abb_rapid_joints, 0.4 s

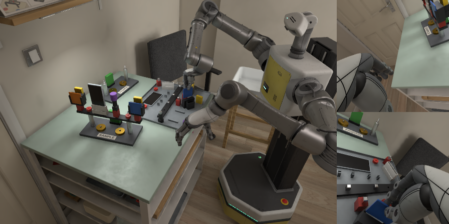R joints 114 49 -108 110 -91 94 -34, 529 -184 131, 1 -4 -100, 35 -94 4, 0, tips 17 42 134, 26 56 135, 7 57 135, -11 47 60. L joints 66 86 -48 127 72 -76 60, 604 340 232, 0 0 -100, -100 0 0, 104, tips 9 10 133, 25 -112 135, 6 -113 135, -11 -113 131. Torso joints 625. Base. Camera 785 998 872, -9 -79 -61, -99 12 0
T_ROB_R: MoveAbsJ [113.7,49.2,-108.0,109.9,-90.9,94.5,-34.0], vmax, fine, tool0;
T_ROB_R: g_MoveTo 0.0;
T_ROB_R: Set_thumb [17.1,41.7,133.6];
T_ROB_R: Set_index [26.4,56.2,135.4];
T_ROB_R: Set_middle [6.6,56.7,135.1];
T_ROB_R: Set_ring [-10.7,46.8,60.4];
T_ROB_L: MoveAbsJ [65.7,86.0,-48.2,126.5,72.4,-76.2,59.8], vmax, fine, tool0;
T_ROB_L: g_MoveTo 103.7;
T_ROB_L: Set_thumb [8.8,9.9,133.1];
T_ROB_L: Set_index [24.9,-112.4,134.9];
T_ROB_L: Set_middle [6.5,-112.6,135.3];
T_ROB_L: Set_ring [-11.3,-113.2,131.3];
Set_torso [625.0];
Set_base [0.0,0.0,0.0];

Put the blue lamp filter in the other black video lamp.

T_ROB_R: MoveAbsJ [113.2,48.7,-108.1,110.0,-91.2,94.3,-33.4], vmax, fine, tool0;
T_ROB_R: Set_thumb [17.9,57.1,128.0];
T_ROB_R: Set_index [23.4,47.2,131.3];
T_ROB_R: Set_middle [6.2,49.7,131.3];
T_ROB_R: Set_ring [-10.7,46.1,60.7];
Set_base [-0.1,0.1,0.0];
